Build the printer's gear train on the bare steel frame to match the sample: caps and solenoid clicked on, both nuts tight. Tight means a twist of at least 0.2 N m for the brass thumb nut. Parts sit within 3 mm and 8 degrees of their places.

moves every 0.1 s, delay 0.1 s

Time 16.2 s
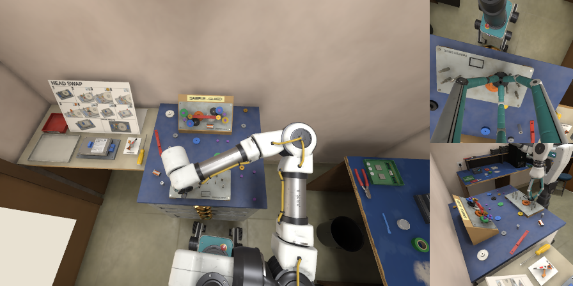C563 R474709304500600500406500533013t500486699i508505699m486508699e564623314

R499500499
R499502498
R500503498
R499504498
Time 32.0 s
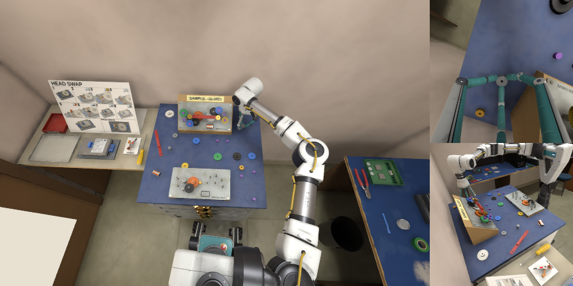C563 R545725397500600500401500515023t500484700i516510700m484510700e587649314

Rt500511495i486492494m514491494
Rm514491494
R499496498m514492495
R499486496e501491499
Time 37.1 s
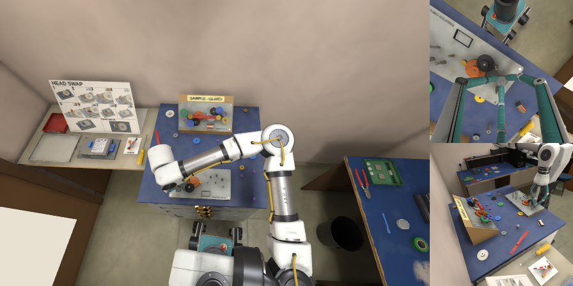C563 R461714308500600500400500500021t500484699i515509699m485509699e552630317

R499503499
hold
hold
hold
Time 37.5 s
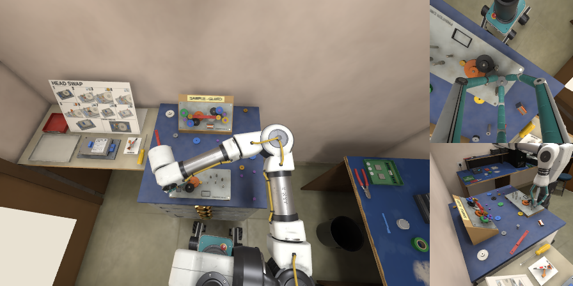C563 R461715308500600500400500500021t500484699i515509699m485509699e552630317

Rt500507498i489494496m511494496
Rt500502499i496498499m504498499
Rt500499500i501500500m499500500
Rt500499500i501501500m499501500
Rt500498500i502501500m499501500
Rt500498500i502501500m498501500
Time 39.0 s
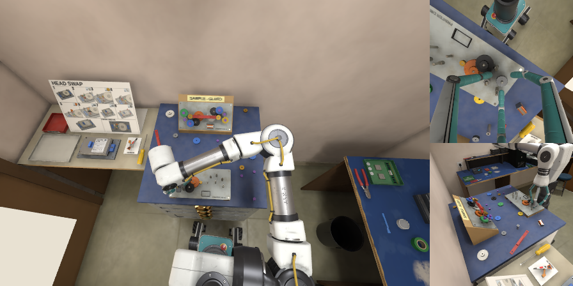C563 R461714308500600500400500500049t500469699i527516699m473516700e552630317

R501472507500498500500
R504475516500495500500
R509486533500492500500
R513497548500490500500e515507502
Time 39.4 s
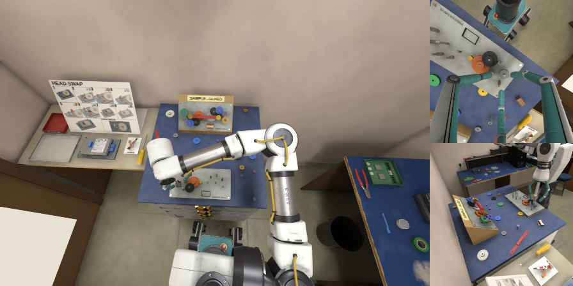C563 R463706314500600500400500495049t500469699i527516699m473516700e554628316

R516506558500489500500
R516509561500489500500
R517511561501489500500
R516511561501489500500
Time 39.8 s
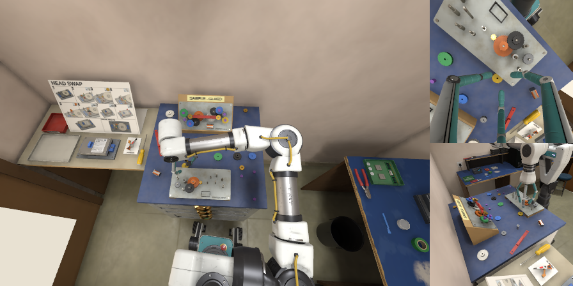C563 R469708334500600499402499481049t500469699i527516699m473516700e559633317

R516511560501488499500e501514503
R516511561501488499500
R516511560501488500500
R515514558501489500500
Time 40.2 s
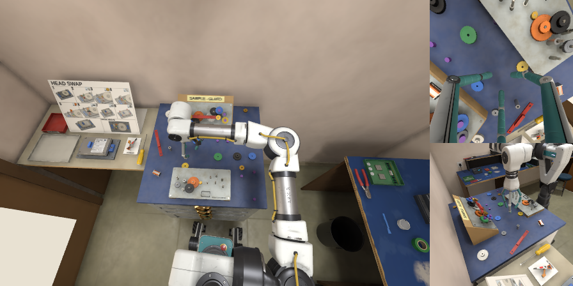C563 R475712356500600499406500467049t500469699i527516699m473516700e558638318

R514521550501489500500
R510527539501489500500
R506528523502492500500e493517503
R502525509e497513502
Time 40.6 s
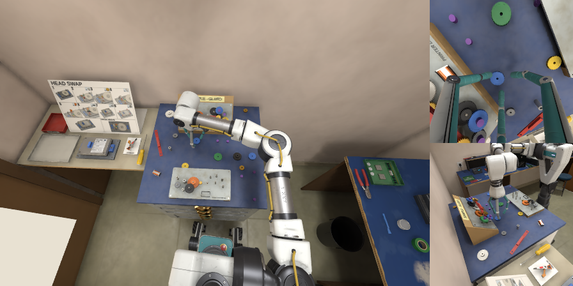C563 R479721371500600499410499456049t500469699i527516699m473516700e555646319

R500515502e500508501
R499508499e499506501
R499502499500500500500e499502500
Rm499500500
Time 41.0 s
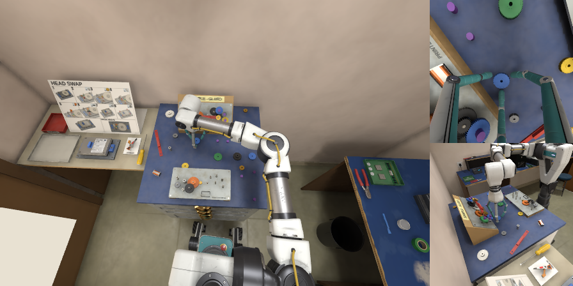C563 R479725372500600500411500454049t500469699i527516699m474516699e555647320

hold
Rt500503500i498499500m502498500
R499500498t500505500i496497500m504497500
R498499498
Rt500505500i496497500m504498500
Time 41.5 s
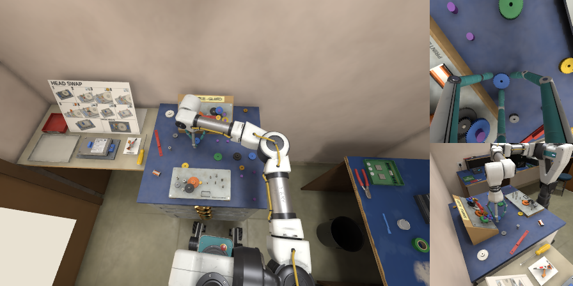C563 R479725372500600500411500454042t500473699i524514699m476514699e555647319

Rt500505500i496498500m504498500
Rt500505500i496498500m504498500
Rt500505500i496498500m504498500
Rt500502499i497498499m503498499
Rt500506498i492495497m508495497
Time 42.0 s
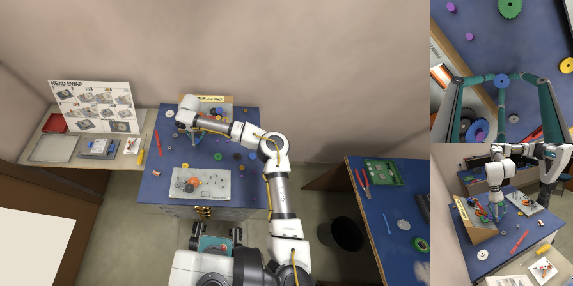C563 R479725372500600500411500454035t500476700i521512700m479512699e555647319

Rt500510496i487492495m514492495
Rt500511497i487492496
hold
R499497499m513491496
R499488497500504500500i487493496
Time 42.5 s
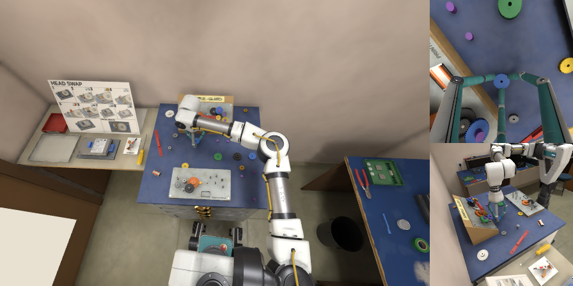C563 R479725371500600500411500454033t500477699i520512699m480512699e555647319

R498477494500509500500
R497471486500515500500
R496472477500518499500
R495477469500521499500
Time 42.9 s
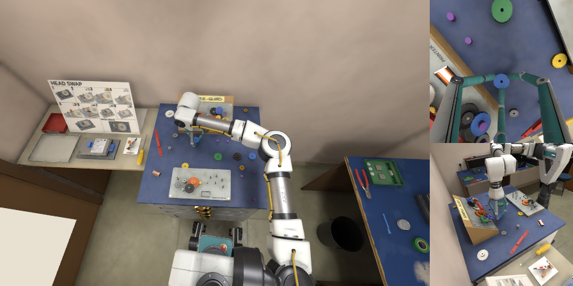C563 R478718369500600500406500466033t500477699i520512699m480512699e557642319

R493483465500521500500e510484497
R493487463500522500500e509485497
R492491461500522500500e507486497
R492492461499522500500
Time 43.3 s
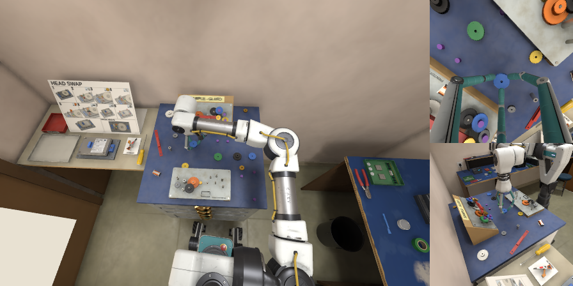C563 R476712357500600501400500491033t500477699i520512699m480512699e560636317

R493493461499522500500
R493492461499522500500
R492492460499522500500
R492492461500521500500
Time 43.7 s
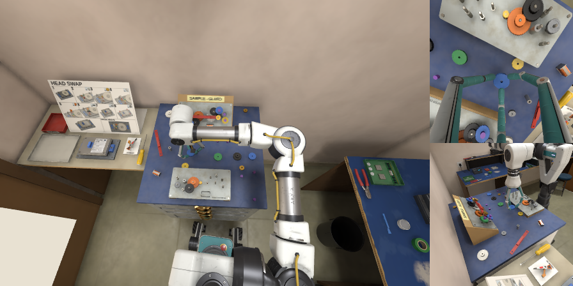C563 R474710343500600500402500518033t500477699i520512699m480512699e562632316

R492492461500521500500e500485496
R493493461499522500500e500483495
R492492461499522500500e497483495
R492493461499522500500
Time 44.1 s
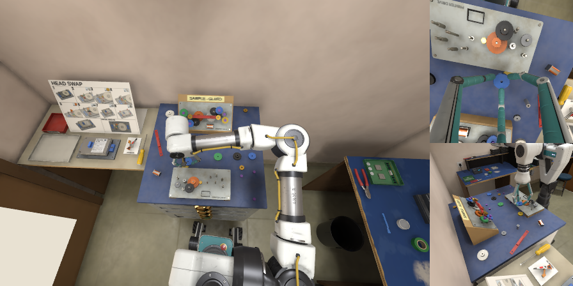C563 R472708330500600500410500543033t500477699i520512699m480512699e562627315

R492493461500522500500
R493493460500522500500
R493494460499522499500
R493497461499521500500
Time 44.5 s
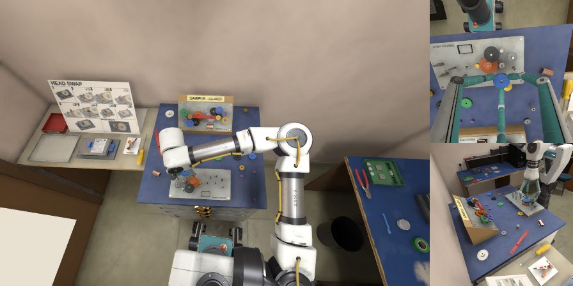C563 R470705316500600501425499566033t500477699i520512699m480512699e560621313

R492501463499521500500
R494510469500520500500
R495516477500517500500
R497515488499511500500e494500500
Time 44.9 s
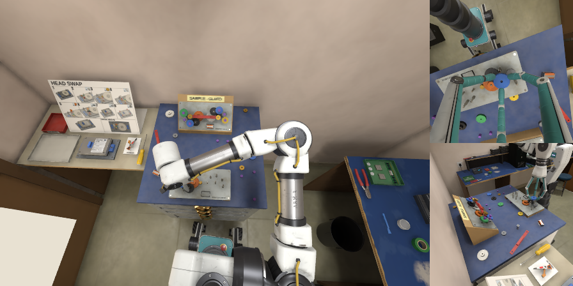C563 R468706304500600500444500583033t500477699i520512699m480512699e557618312

R498508495499505500500
hold
hold
R500500498
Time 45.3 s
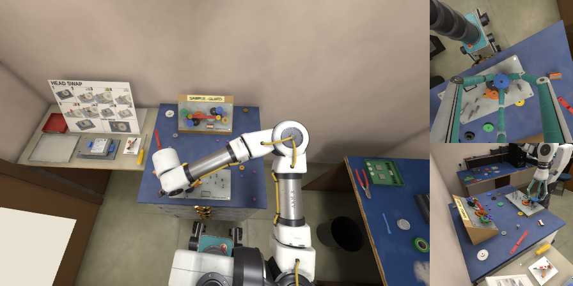C563 R467710302500600500450500586033t500477699i520512699m480512699e556618312

R500502498
R500503498
R499504499
R499504500
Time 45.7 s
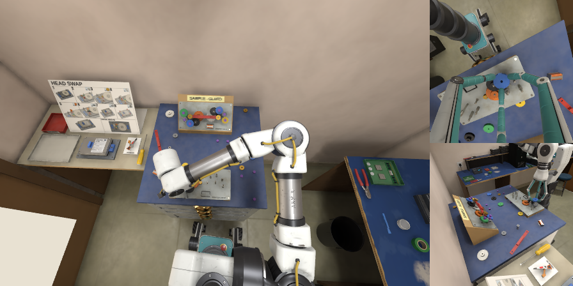C563 R468711302500600500450500586033t500477699i520512699m480512699e556618312

R499504499
hold
hold
hold
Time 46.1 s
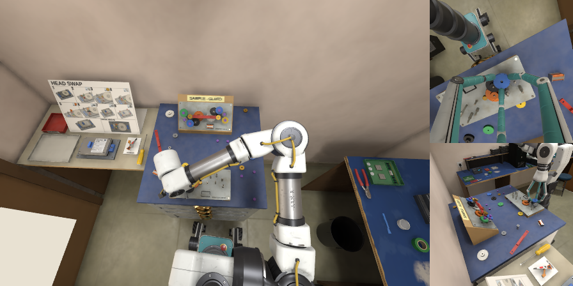C563 R468712302500600500450500586033t500478699i520512699m479512699e556619312

R499503499
R499505499
R499506499
R499505499
R499504499
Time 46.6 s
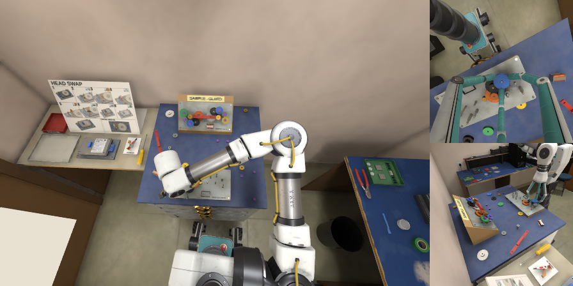C563 R468713302500600500450500586033t500478699i520512699m479512699e556620313

R499503499t500509498i488492496m514491495
hold
hold
hold
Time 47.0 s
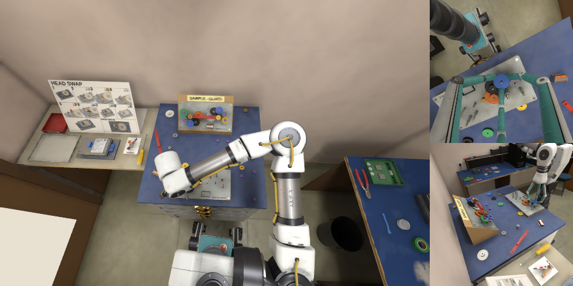C563 R468715302500600500450500586033t500477699i520512699m480512699e556620313

Rt500507498i490494497m510493497
Rt500502499i497498499m504498499
Rt500499500i501500500m499500500
Rt500499500i501501500m499501500
Rt500498500i502501500m499501500
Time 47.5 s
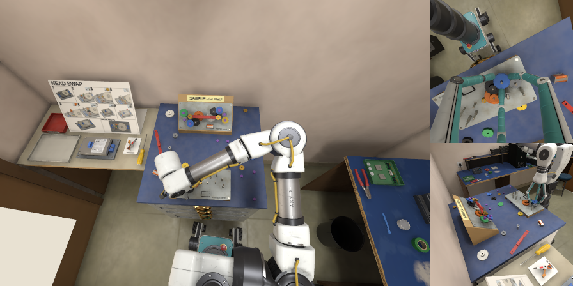C563 R468715302500600500450500586037t500476699i522513699m478513699e556620313

Rt500498500i502501500m498501500
Rt500494500i505502500m495502500
Rt500493500i506503500m494503500
Rt500494500
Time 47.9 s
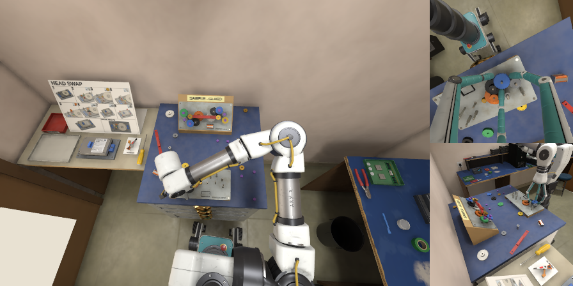C563 R468715302500600500450500586047t500470699i526515699m474515699e556620313

hold
R499498499
R500487501
R504475505501499500500
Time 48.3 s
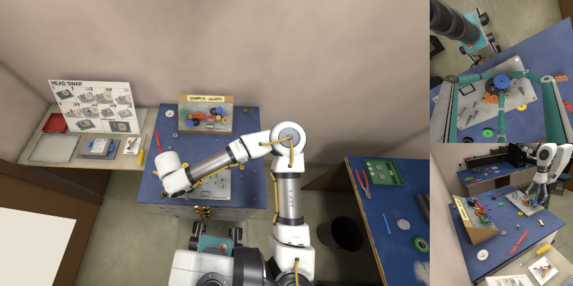C563 R468714302500600500449500586053t500467699i528516699m471517699e556620313

R515471517501497500500
R527476530500496500500
R537489541500496500500
R541500546500496500500e542511498
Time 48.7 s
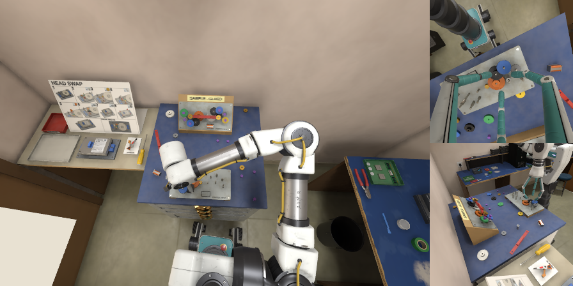C563 R476705311499600500446500584053t500467699i529516699m471517699e567619312

R543507547500496499500e539514498
R542509546500496499500e536514497
R542510547500497499500
R542510547501497499500
